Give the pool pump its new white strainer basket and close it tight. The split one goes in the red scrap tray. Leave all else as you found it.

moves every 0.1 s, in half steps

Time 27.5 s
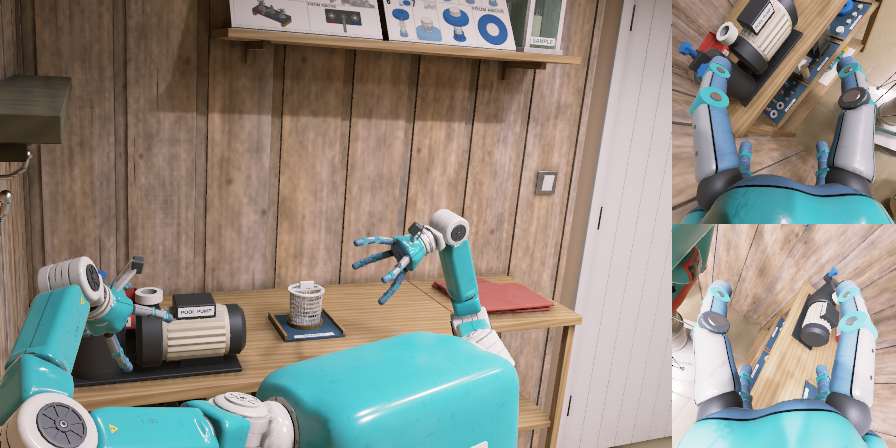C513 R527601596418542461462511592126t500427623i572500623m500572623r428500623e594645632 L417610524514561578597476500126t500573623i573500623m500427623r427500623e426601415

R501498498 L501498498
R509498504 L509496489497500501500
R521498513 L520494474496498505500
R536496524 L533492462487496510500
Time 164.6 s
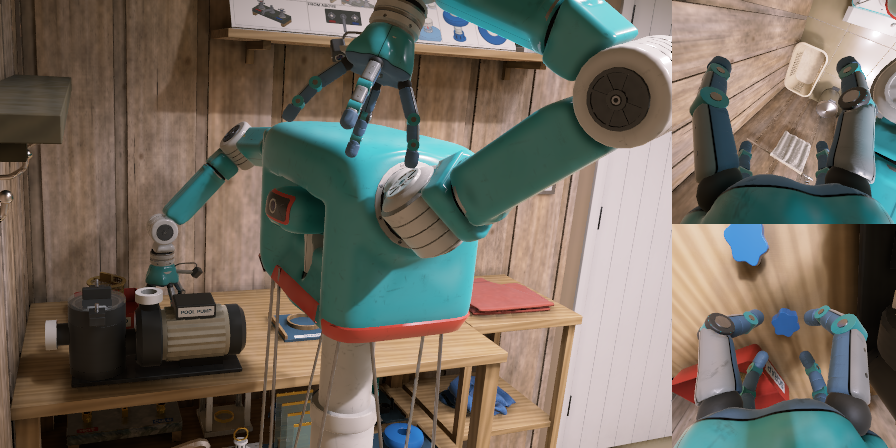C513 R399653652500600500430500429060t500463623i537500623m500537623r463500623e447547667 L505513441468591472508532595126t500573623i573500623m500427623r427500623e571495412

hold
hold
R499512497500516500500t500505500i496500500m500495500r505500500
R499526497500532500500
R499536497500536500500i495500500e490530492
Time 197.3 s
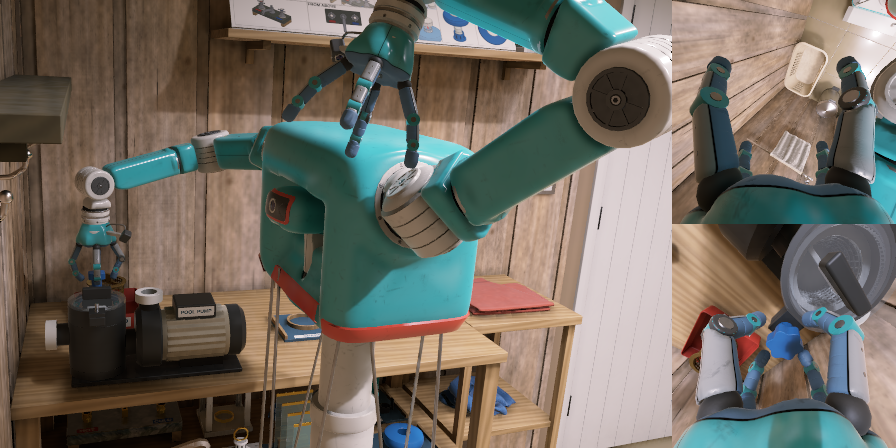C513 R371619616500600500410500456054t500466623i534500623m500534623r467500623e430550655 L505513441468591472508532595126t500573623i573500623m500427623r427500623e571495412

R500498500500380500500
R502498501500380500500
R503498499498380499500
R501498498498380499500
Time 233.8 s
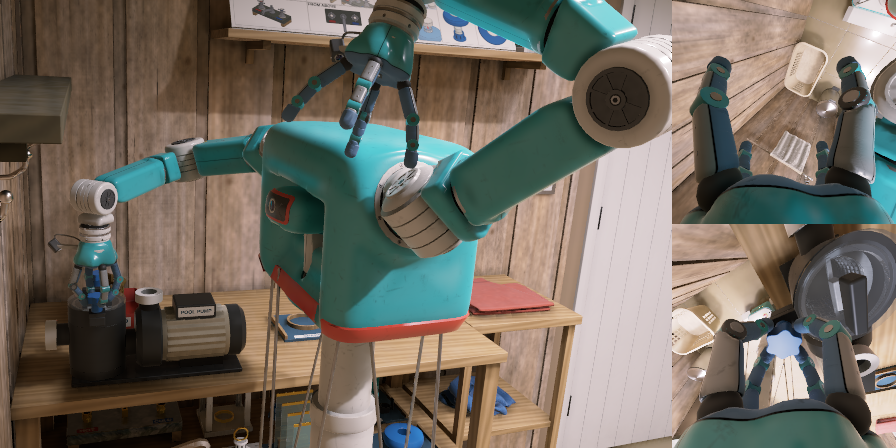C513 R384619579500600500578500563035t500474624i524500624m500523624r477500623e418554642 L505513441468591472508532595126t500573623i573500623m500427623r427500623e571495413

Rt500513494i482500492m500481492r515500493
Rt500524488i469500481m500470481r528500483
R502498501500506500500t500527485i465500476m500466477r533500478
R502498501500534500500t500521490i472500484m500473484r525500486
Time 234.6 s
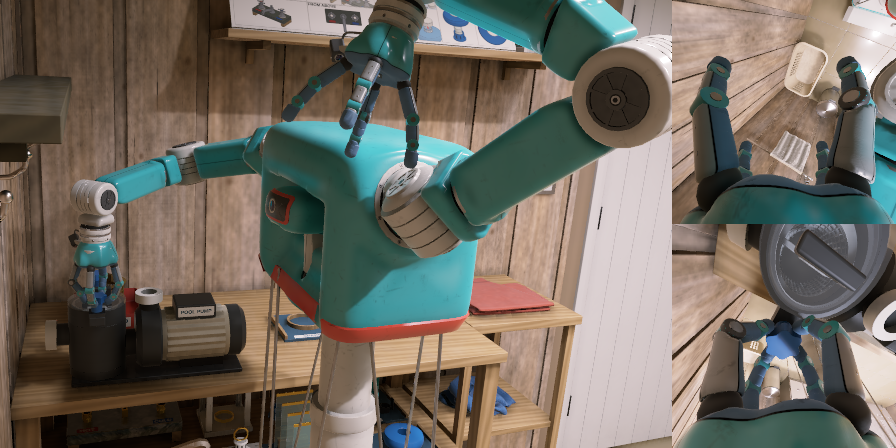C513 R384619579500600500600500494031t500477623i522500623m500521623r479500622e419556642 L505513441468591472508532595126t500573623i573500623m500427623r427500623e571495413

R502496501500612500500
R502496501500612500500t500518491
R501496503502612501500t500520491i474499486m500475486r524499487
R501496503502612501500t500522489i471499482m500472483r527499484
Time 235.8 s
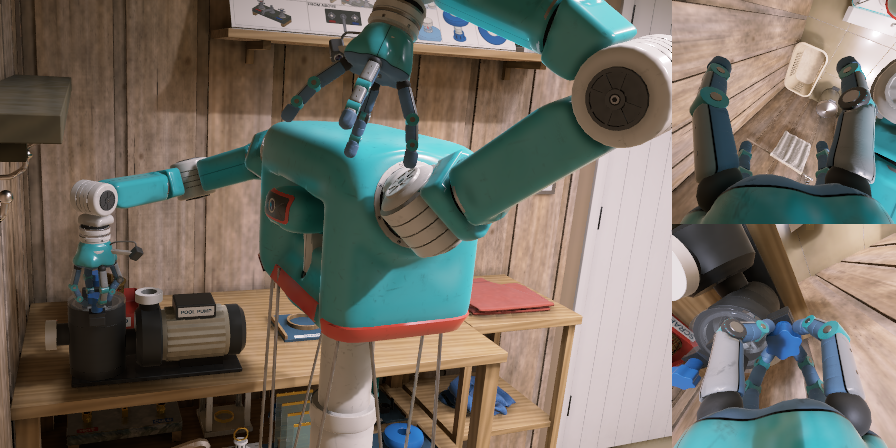C513 R383620578499600500416500445030t500477623i521500623m500521623r479500622e422565641 L505513441468591472508532595126t500573623i573500623m500427623r427500623e571495412

R504496502500612500500
R504496502501612498500
R504496502500612500500e505514498
R504496502500612500500i468499480r529499482
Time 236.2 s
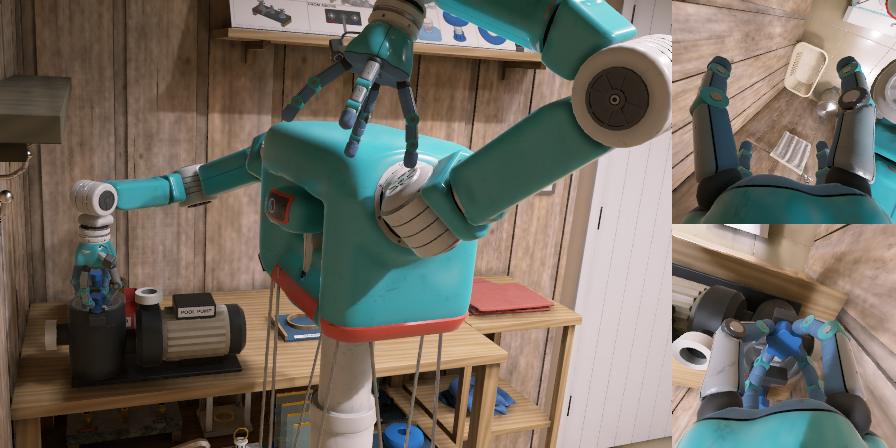C513 R383620579500600500401500515030t500477623i521500623m500521623r479500622e423569640 L505513441468591472508532595126t500573623i573500623m500427623r427500623e571495412

R504496502500612500500
R504496502500612500500
R504496502500612500500
R502496501500612500500
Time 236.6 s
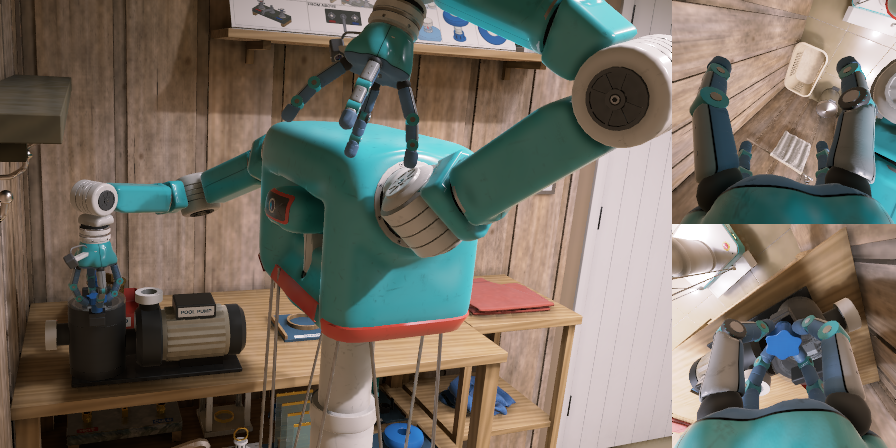C513 R384620579500600500445500583030t500477623i521500623m500521623r479500622e425574639 L505513441468591472508532595126t500573623i573500623m500427623r427500623e571495412

R502496501500604500500
R502496501500566500500i468499480r529499482
R502496501500524500500t500518491i475499486m501476487r522499488
Rt500517492i477499488m501477488r521499489
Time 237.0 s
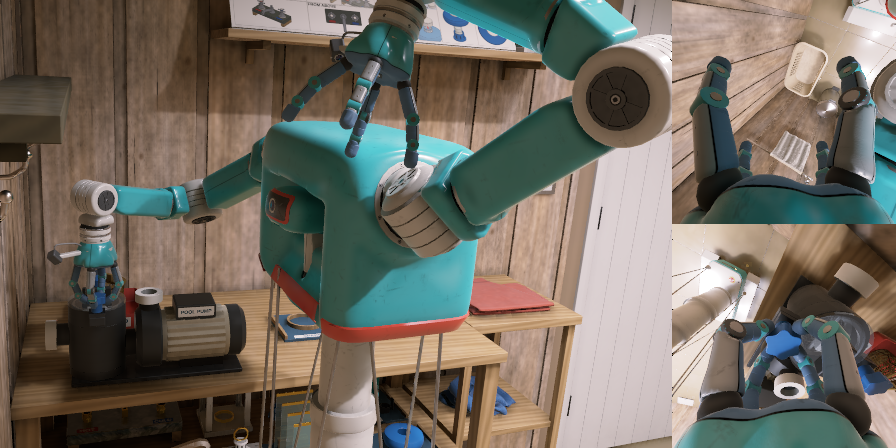C513 R384620579500600500492500600031t500476623i522500623m500521623r479500622e426578637 L505513441468591472508532595126t500573623i573500623m500427623r427500623e571495412

Ri476499488m501477488r521499489
Ri476499487r521499489
Ri476499487r521498489
Rt500509497i487499495m500488495r511499496
Rt500500499i499500500m500499500r501500500
R502496501500496500500t500499500i501500500m500501500r499500500
R500496500500492500500t500498500i502500500m500502500r498500500
R501498498500472500500t500497500i503500500m500503500r497500500
R503498499500442500500t500492500i509500500m500509500r491500500
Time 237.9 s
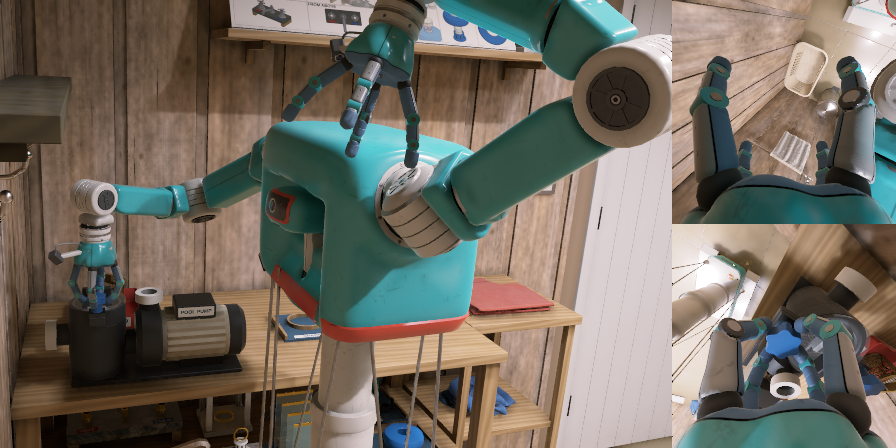C513 R384620579500600500482500598038t500473623i524500623m500524623r476500623e426577637 L505513441468591472508532595126t500573623i573500623m500427623r427500623e571495412

R502498501500414500500t500491500i509500500m500512500r491500500
R500498500500394500500t500495500m500509500
R500498500500384500500m500504500r496500500
R502498501498382499500
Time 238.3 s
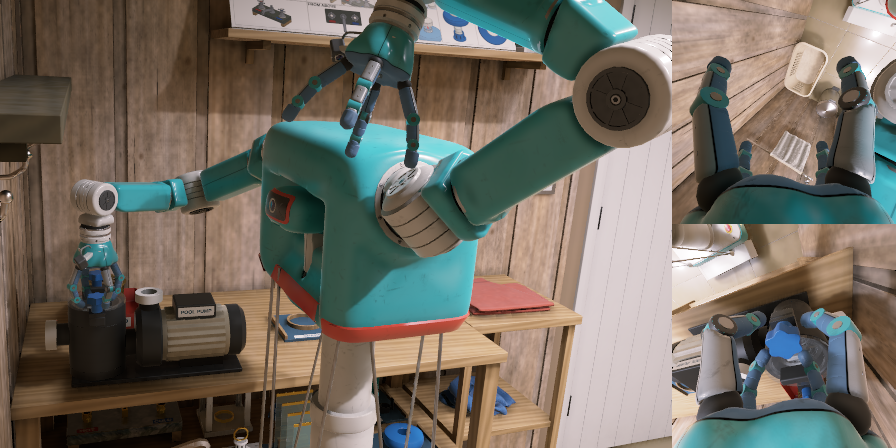C513 R384620579500600500420500560055t500466623i533500623m500534623r468500623e424572639 L505513441468591472508532595126t500573623i573500623m500427623r427500623e571495412

R502498501498380499500
R500498500500380500500r499500500
R501498498500380500500
R500496500500380500500
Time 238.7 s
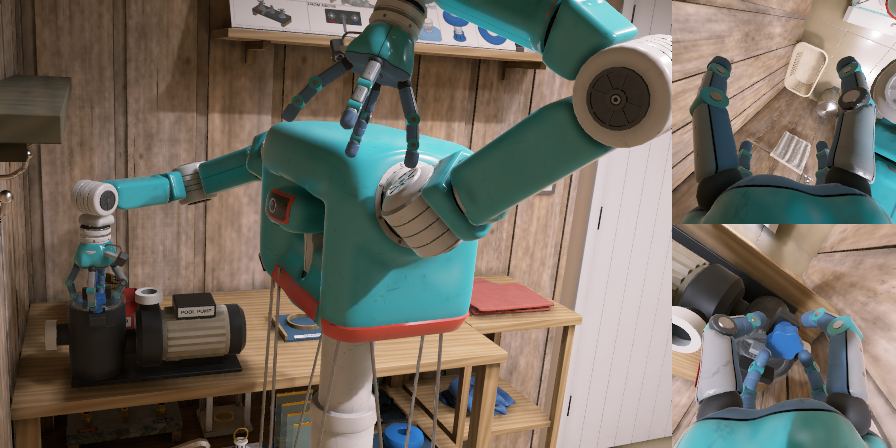C513 R384620579500600500403500475055t500466623i533500623m500534623r467500623e422567641 L505513441468591472508532595126t500573623i573500623m500427623r427500623e571495412

R502496501500380500500
R502498501500380500500
R502498501500380500500
R501498498498380499500
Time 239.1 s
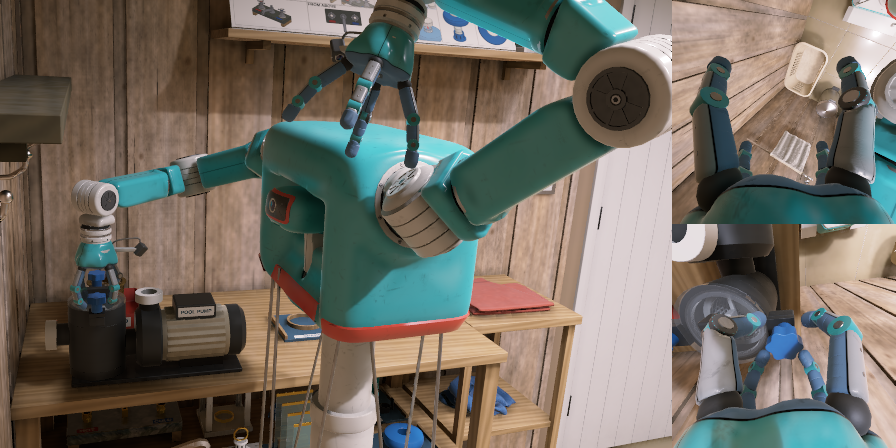C513 R384620579499600500459500409055t500466623i533500623m500534623r466500623e421563641 L505513441468591472508532595126t500573623i573500623m500427623r427500623e571495412

R500498500501380498500
R502498501500380500500
R502496501500378500500
R502498501500380500500
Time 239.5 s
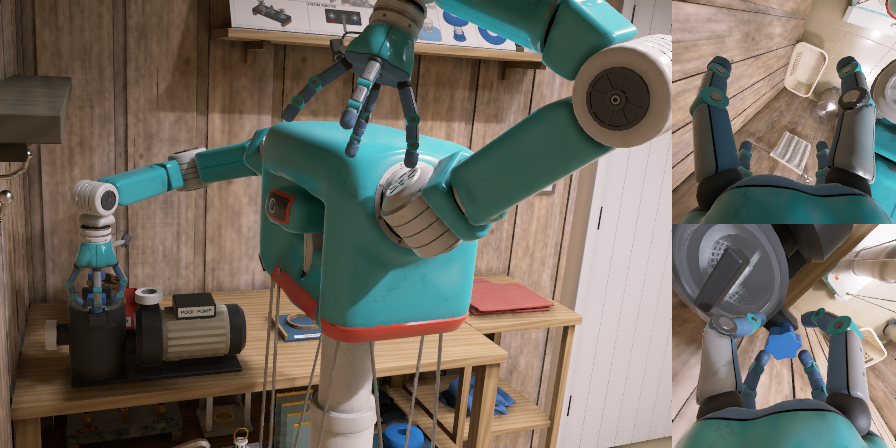C513 R384620579500600500546500411055t500466623i533500623m500534623r466500623e420559642 L505513441468591472508532595126t500573623i573500623m500427623r427500623e571495412

R500498500498380499500
R500498500498380499500
R500498500500380500500
R502496501500380500500
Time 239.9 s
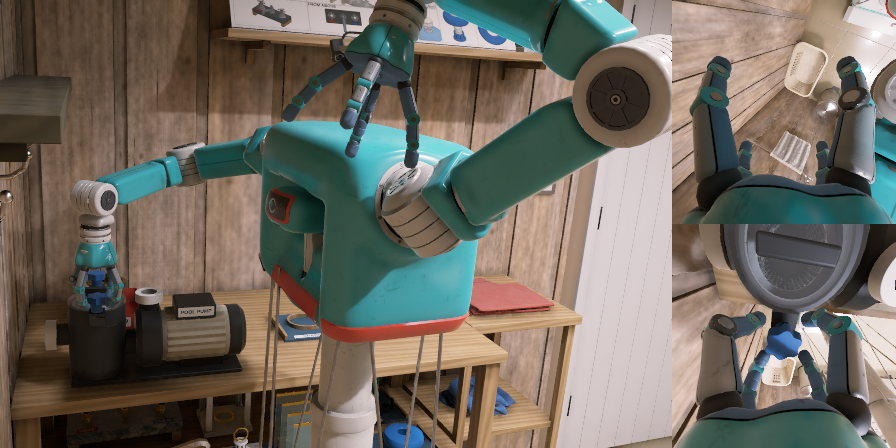C513 R384620579500600500598500480055t500466623i533500623m500534623r466500623e419556642 L505513441468591472508532595126t500573623i573500623m500427623r427500623e571495412

R502496501498380499500
R502498501498380499500
R500498500500406500500
R500498500500454500500
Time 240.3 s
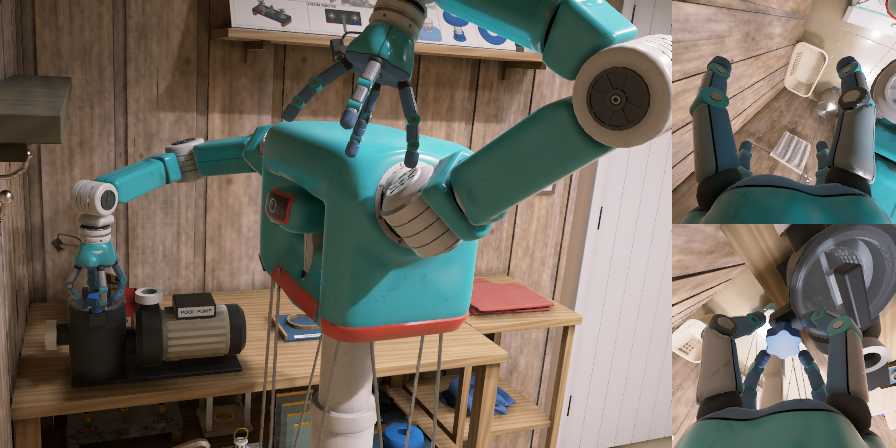C513 R384619579500600500585500553055t500466623i533500623m500534623r466500623e418554642 L505513441468591472508532595126t500573623i573500623m500427623r427500623e571495412

hold
R502498501
hold
Rt500509500i491500500m500491500r508500500
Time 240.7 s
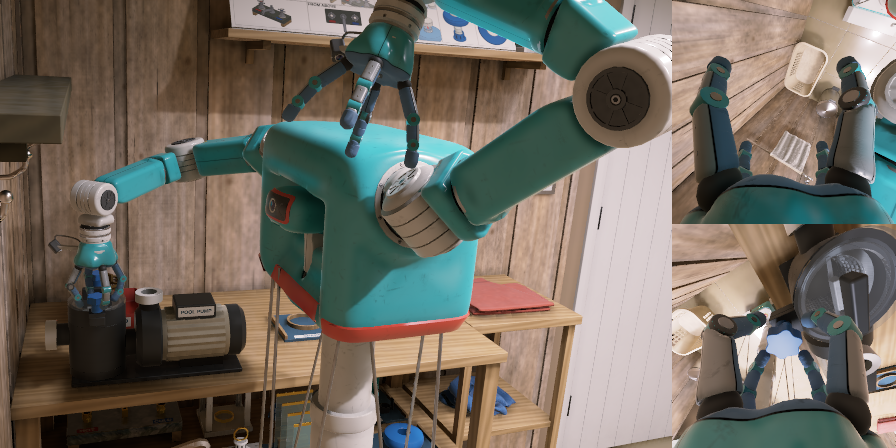C513 R384620579500600500578500562055t500466623i533500623m500534623r467500623e418554642 L505513441468591472508532595126t500573623i573500623m500427623r427500623e571495412

Rt500512500i487500500m500487500r512500500
Rt500512500i488500500m500487500r512500500
Rt500506500i494500500m500494500r505500500
Rt500502499i498500499r503500500
Rt500512495i484500493m500484493r513500494
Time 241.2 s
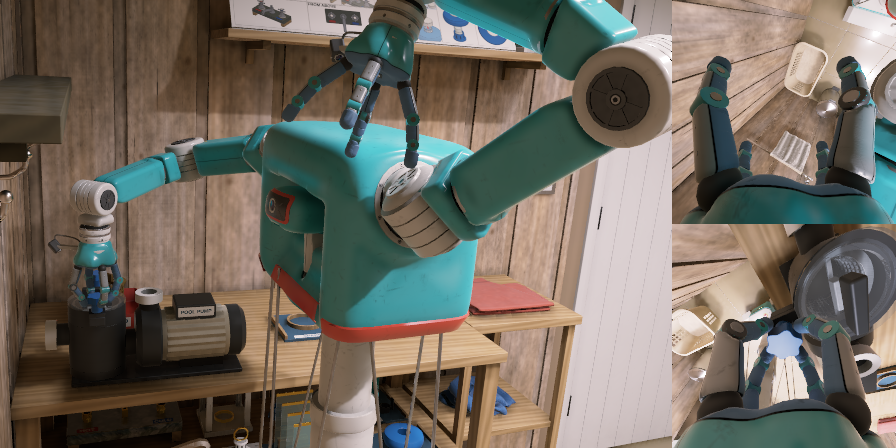C513 R384619579500600500578500562035t500475624i523500624m500524624r477500623e418554642 L505513441468591472508532595126t500573623i573500623m500427623r427500623e571495412

Rt500521489i472500484m500472484r525500486
Rt500522489i472500484m500472484r525500486
R502496501500516500500t500516493i479500490m500480490r517500492
R502496501500548500500i479500490m500480490r518500492
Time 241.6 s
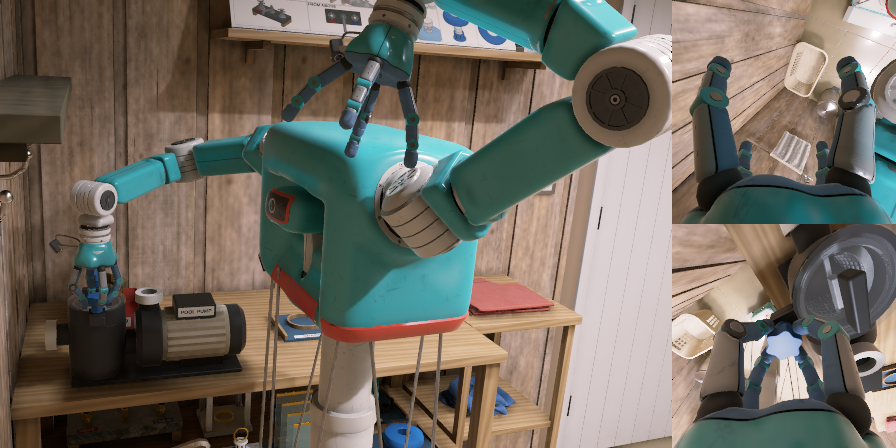C513 R384620579500600500581500558032t500477623i522500623m500522623r479500622e418554642 L505513441468591472508532595126t500573623i573500623m500427623r427500623e571495412

R502496501500578500500i478500489r518500491
R502496501502598501500m500479489
R502496501502608501500
R504496502500612500500
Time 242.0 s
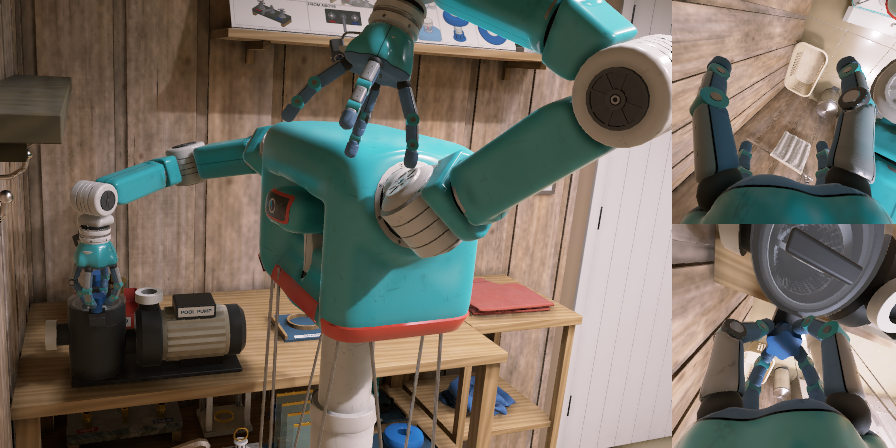C513 R384620579500600500600500494032t500477623i522500623m500522623r479500622e419556642 L505513441468591472508532595126t500573623i573500623m500427623r427500623e571495412

R504496502500612500500
R504496502502612501500t500517492i477500488m500478488r520500490
R504496502502612501500t500519490i475500486m500475486r522500488
R503496503500612500500t500521489i472500484m500473484r525500486e502504501
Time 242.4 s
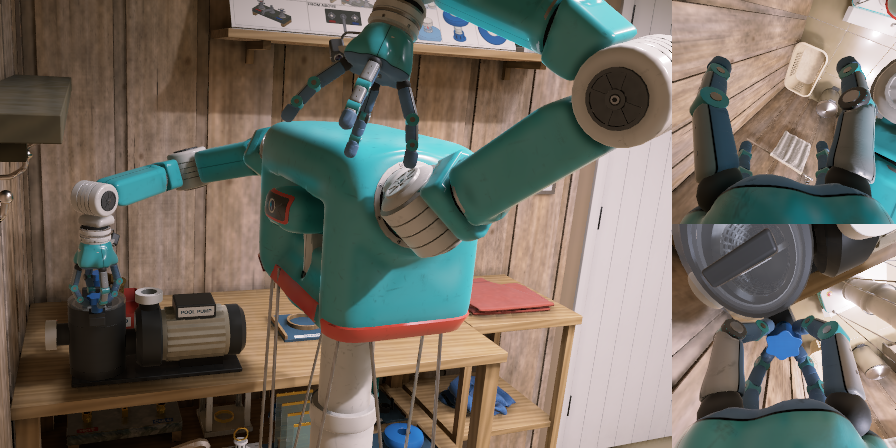C513 R384620578499600500555500416031t500477623i521500623m500522623r479500622e420559642 L505513441468591473508532595126t500573623i573500623m500427623r427500623e571495412

R503496503500612500500t500522489i471500483m500471483r526500485
R503496503501612498500t500522488i471499482m500471482r527499484
R503496503501612498500
R504496502502612501500
